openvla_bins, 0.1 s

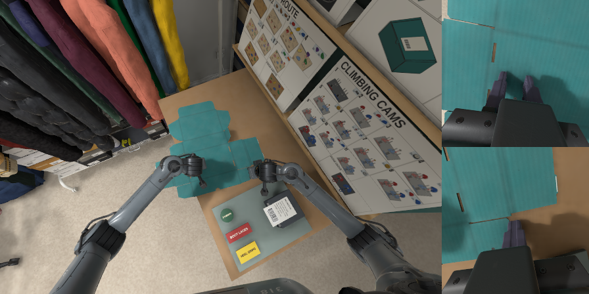R 161 109 858, -8 8 99, 96 -25 9, 0. L -120 88 864, -8 8 99, 96 -25 10, 30. Base. Head -9 69. Camera 855, 0 -36 -93

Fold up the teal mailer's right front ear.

127 127 126 128 128 128 0 128 128 128 128 128 128 83 128 128 128 128 128
